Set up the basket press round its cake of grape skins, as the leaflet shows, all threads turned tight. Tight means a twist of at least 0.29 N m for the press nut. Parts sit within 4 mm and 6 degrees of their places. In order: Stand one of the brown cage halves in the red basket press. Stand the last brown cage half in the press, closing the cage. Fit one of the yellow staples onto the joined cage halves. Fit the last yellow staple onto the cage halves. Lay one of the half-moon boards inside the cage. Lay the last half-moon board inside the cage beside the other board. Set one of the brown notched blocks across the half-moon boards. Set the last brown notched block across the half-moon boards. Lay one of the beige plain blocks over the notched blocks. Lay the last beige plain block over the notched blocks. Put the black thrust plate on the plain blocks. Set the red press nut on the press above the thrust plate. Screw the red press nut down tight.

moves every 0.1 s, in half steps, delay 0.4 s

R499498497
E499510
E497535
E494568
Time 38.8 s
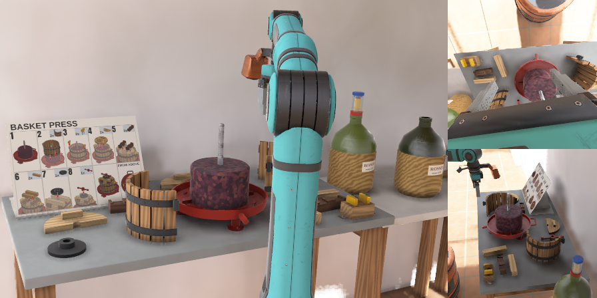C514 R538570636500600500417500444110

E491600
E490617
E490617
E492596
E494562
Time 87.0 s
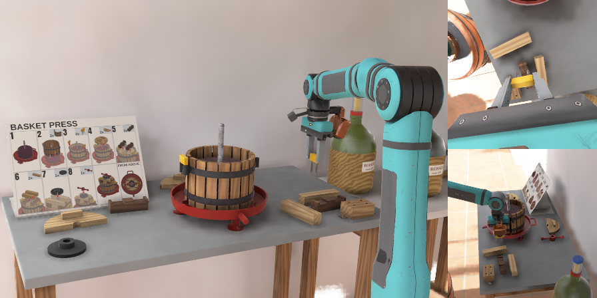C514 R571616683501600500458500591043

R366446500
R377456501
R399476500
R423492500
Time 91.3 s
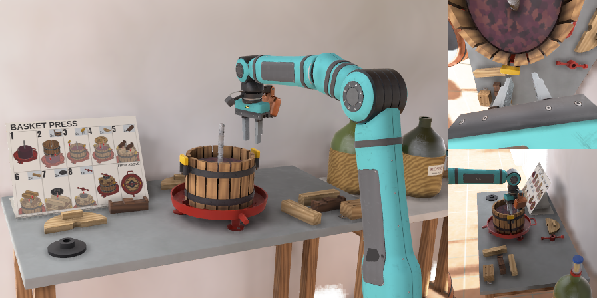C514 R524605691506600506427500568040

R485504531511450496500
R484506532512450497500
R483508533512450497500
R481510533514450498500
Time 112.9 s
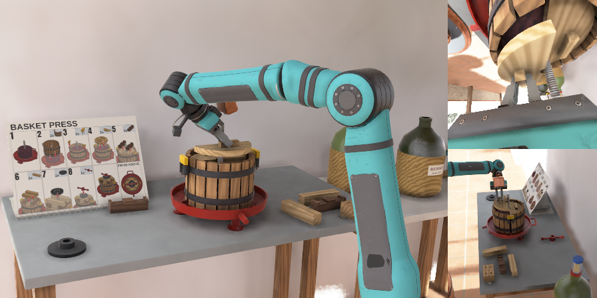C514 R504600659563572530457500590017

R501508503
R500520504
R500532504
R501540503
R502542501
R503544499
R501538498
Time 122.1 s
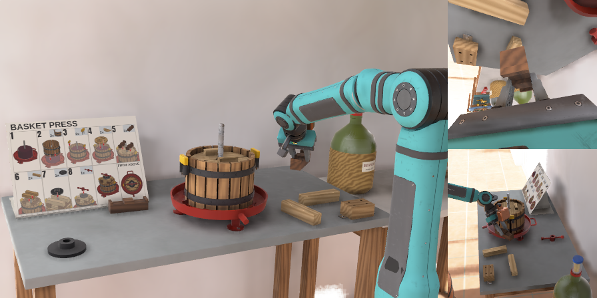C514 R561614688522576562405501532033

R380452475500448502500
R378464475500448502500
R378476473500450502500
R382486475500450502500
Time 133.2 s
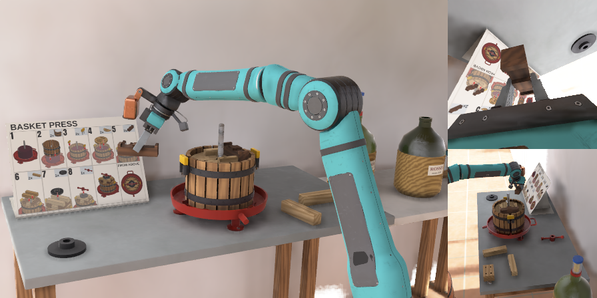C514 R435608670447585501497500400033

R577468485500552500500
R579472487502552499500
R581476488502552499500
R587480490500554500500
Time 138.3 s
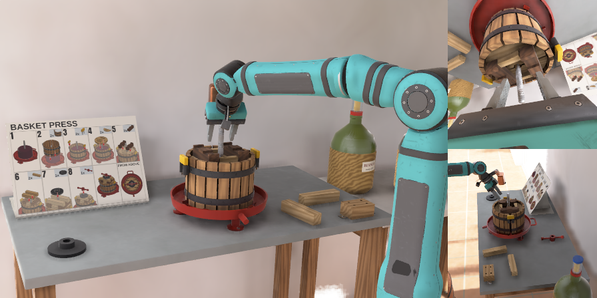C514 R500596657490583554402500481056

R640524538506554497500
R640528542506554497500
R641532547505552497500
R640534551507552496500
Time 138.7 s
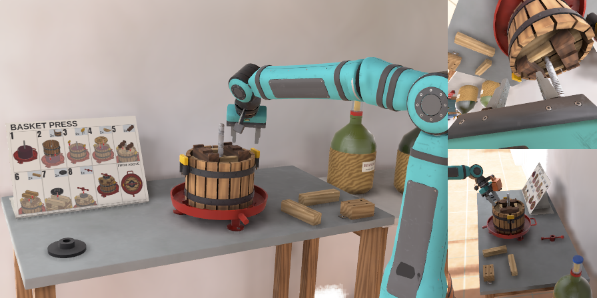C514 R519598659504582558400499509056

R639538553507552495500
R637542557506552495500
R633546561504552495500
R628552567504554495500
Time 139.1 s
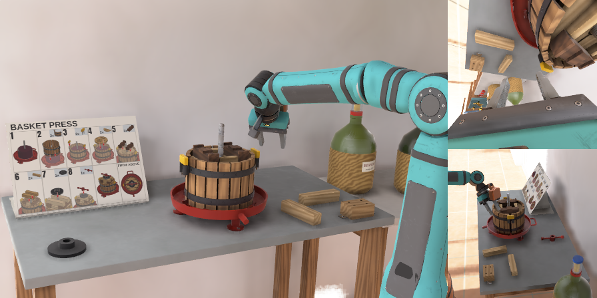C514 R543602666523580556408499540056

R616562573504552495500
R601574582505552493500
R574588587503546494500
R545600592502540494500
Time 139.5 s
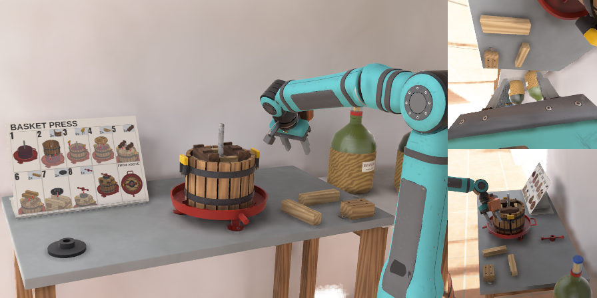C514 R562608674538578550420499561056

R514606588501532496500
R489606577502522497500
R480594560502514497500
R482580540
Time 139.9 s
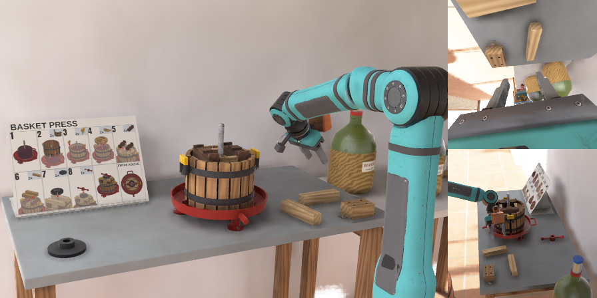C514 R578619686552576539440500580056

R489556524
R494534511
hold
hold
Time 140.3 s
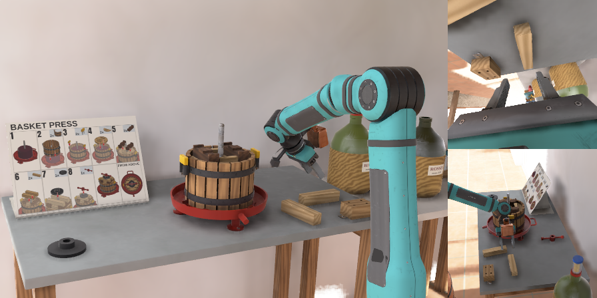C514 R579635699558575532452500588056

R498498499
hold
hold
hold
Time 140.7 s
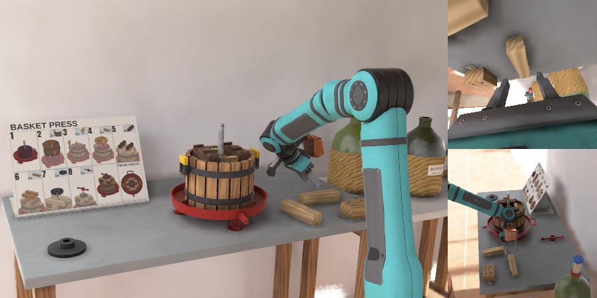C514 R577643702560574531453500589056

R504514500
R510534503
R515554506
R517562507500502500500
R517558507
R514550503
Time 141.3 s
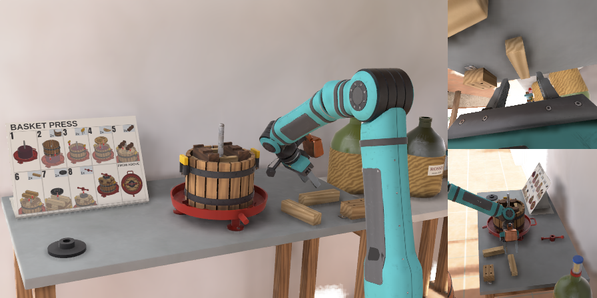C514 R577643702559574531453500588056

R511532501
R504516500
hold
R501498498500500500460
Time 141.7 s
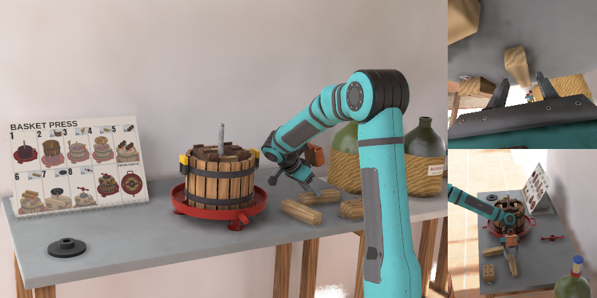C514 R580652703560574531454500589056

R499498497500500500460
R499496497500500500460
R499496497500500500465
hold
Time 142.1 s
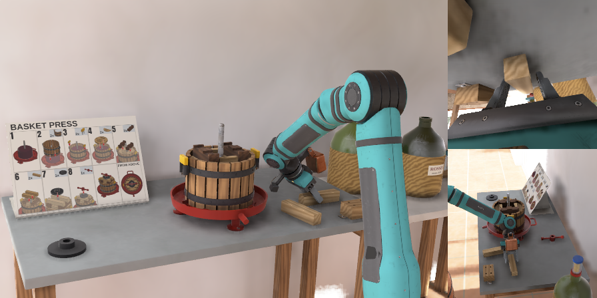C514 R581657704560574531454500589056

hold
hold
hold
hold
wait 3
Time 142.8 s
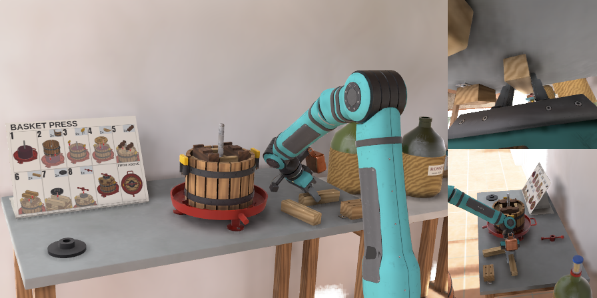C514 R581657704560574530454501589033

R497474496502498501500
R496454495502494501500
R488432489502482501500
R480424483500470500500
R471424477500460500500
R467424473500454500500
R466428472501450498500
R465432470501448498500
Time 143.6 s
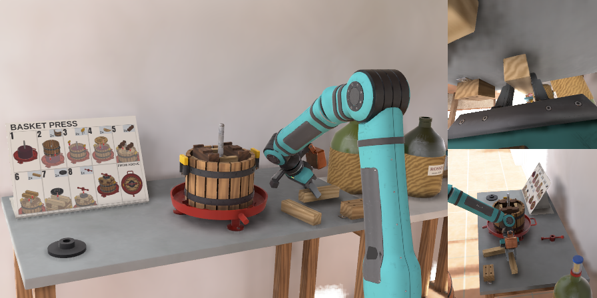C514 R580650703558575534450500586033

R463436469500448500500
R462438470500448500500
R463440468500448500500
R463440470501448502500
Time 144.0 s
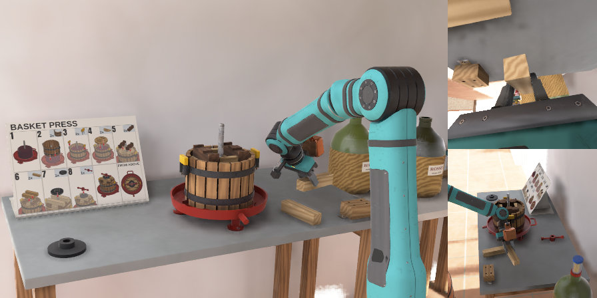C514 R575639699548574546430500572033

R464440468501448502500
R464442469501448502500
R464444468502446499500
R463444467502446499500
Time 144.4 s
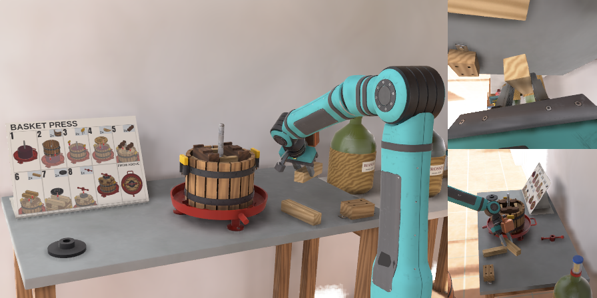C514 R569630695534575558413501550033

R464446467502448499500
R465444466500448502500
R465448466500448502500
R466448464500448502500
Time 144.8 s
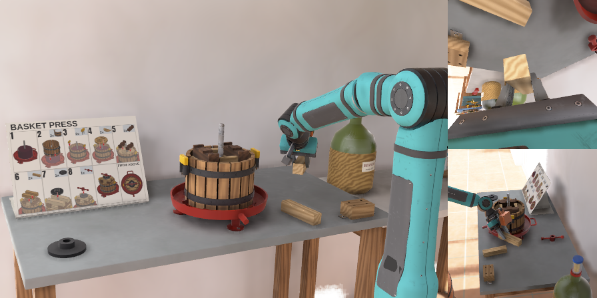C514 R563622690516574565403500523033

R464450464500448500500
R465450463500448500500
R465452464500446500500
R467454464502446500500
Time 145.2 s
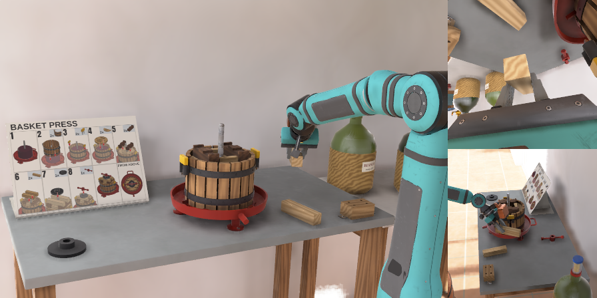C514 R559615686499575567400500499033

R467456463502446501500
R469458463502448501500
R469460461500448500500
R471460461500448500500
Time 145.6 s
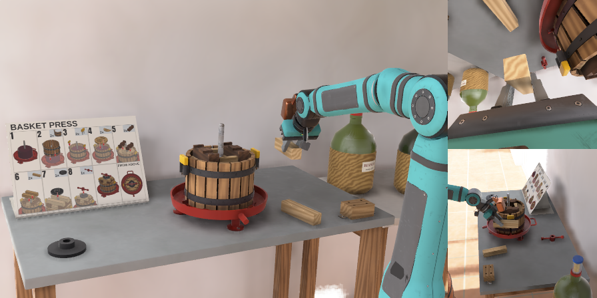C514 R552607680479575563405500468033

R470464462500446500500
R472468461499446502500
R473470464499446502500
R473474465499448501500
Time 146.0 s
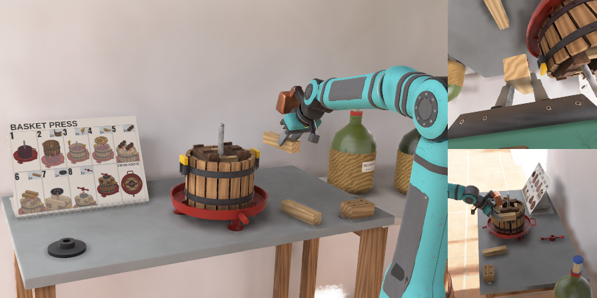C514 R548601675464574556416501446033

R473478465500448500500
R472480466500448500500
R471484469500446500500
R468488472498446501500
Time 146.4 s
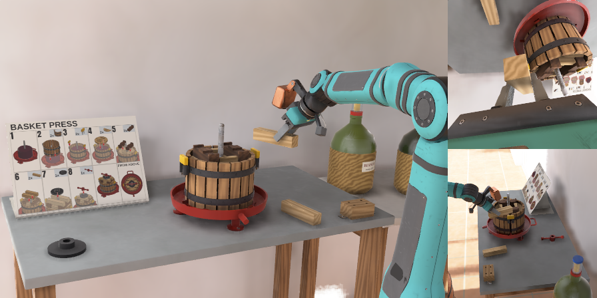C514 R543596670450574544435500424033

R465492476498446501500
R463494480498448501500
R456496484498448501500
R448498489500448500500
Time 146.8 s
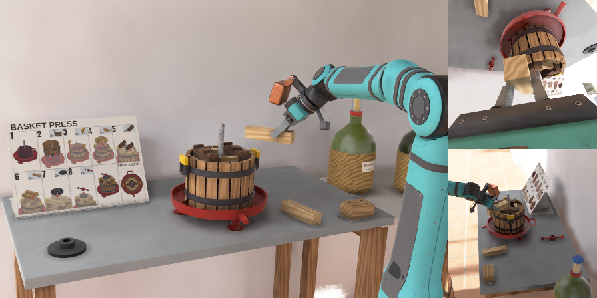C514 R538593664438574526462501408033

R439498495500446500500
R430498501500446500500
R422500508498448500500
R417504512498448500500
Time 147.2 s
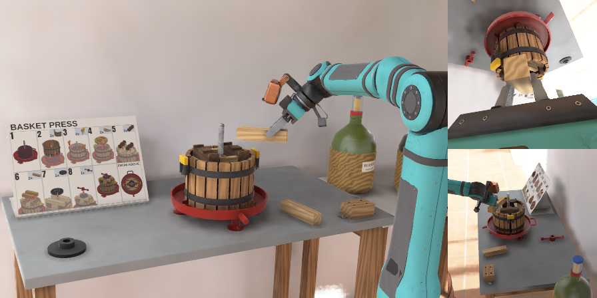C514 R533592661434574510486500401033

R415508516500452500500
R419514517500456502500
R432522514499464502500
R450530510499474502500
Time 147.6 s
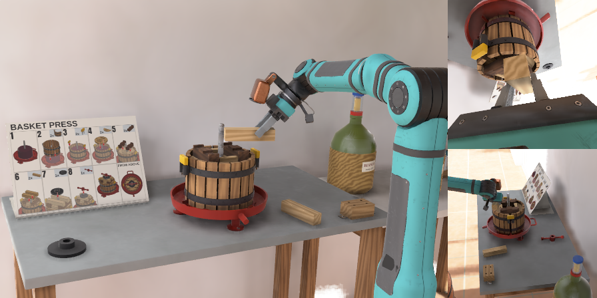C514 R523592661434575491514500401033

R470524505
hold
hold
hold
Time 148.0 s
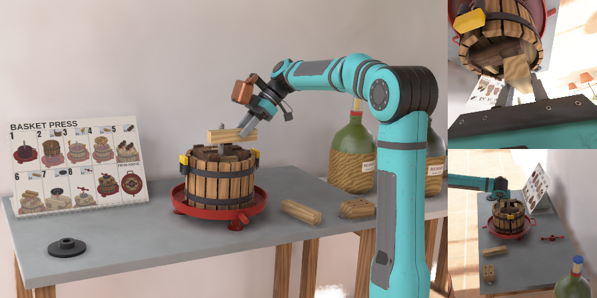C514 R510595664438575475538500407033

R501498498
hold
hold
hold
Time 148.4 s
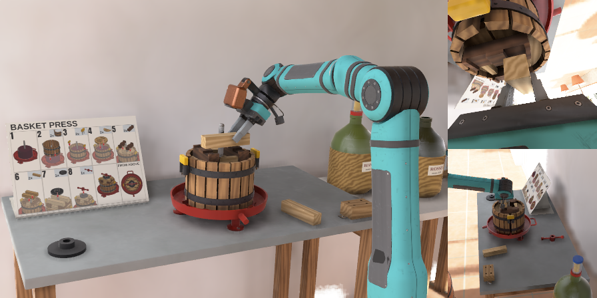C514 R506598665440574471544500410033

R501498498
hold
hold
R501510498
R501522498499500502500
R501530498
R501530498
R501522498
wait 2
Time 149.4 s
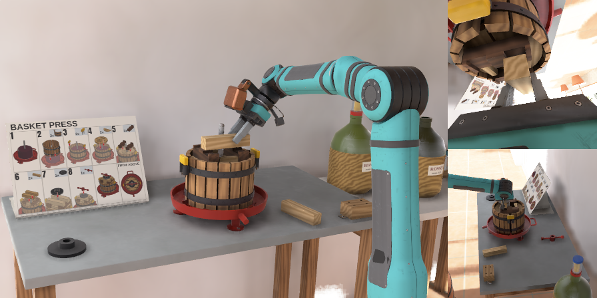C514 R506600665440574471544500410033

hold
R499500497500500500511
hold
hold
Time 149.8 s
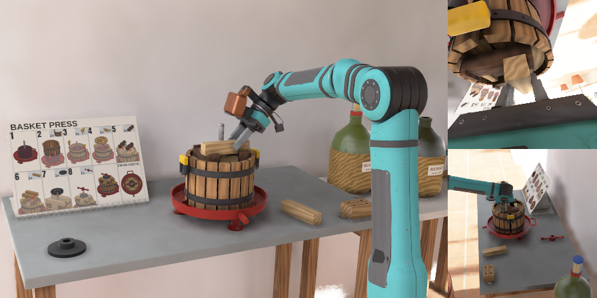C514 R506604665439574471544500410033

hold
R504486500
R508464502
R516446503500502500503
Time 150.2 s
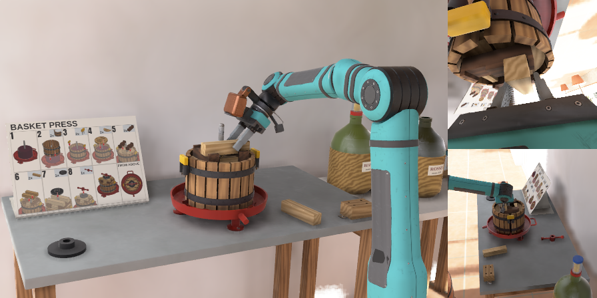C514 R506604665439574471544500410044

R524436505500506500500
R535444506500516500504
R548456507501526498500
R560474507501536498504
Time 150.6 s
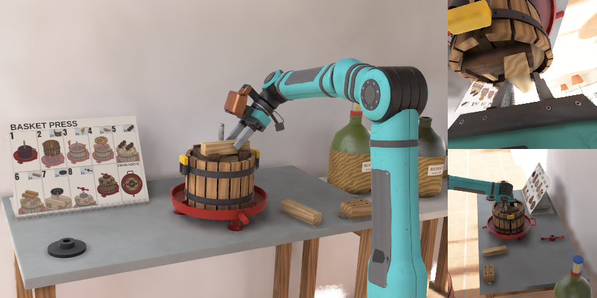C514 R507602666439574471544500410044

R571490507501544498500
R576506506502548501500
R577520506500550500500
R579534503500550498500
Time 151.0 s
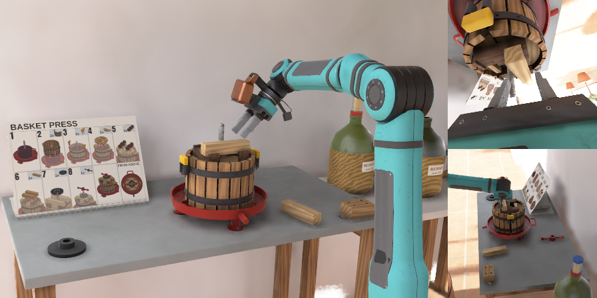C514 R512594667437574476536500407056

R581550502500550498500
R584568499502552498500
R586586493502552498500
R587598487502552498500
